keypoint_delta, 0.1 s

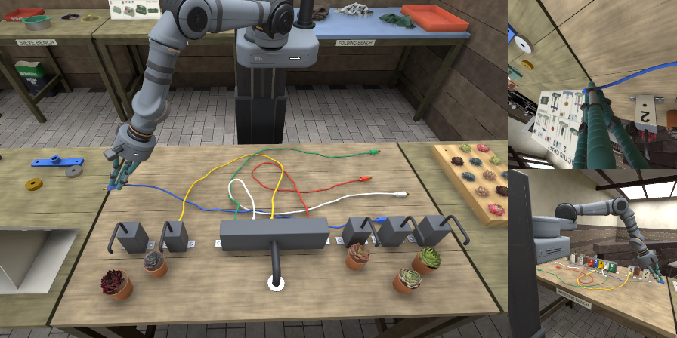R -427 616 528, -55 82 -19, 77 58 26, 13. Base. Camera 719, 0 72 69, 100 0 0

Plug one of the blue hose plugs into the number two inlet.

R506488507520507481497492479
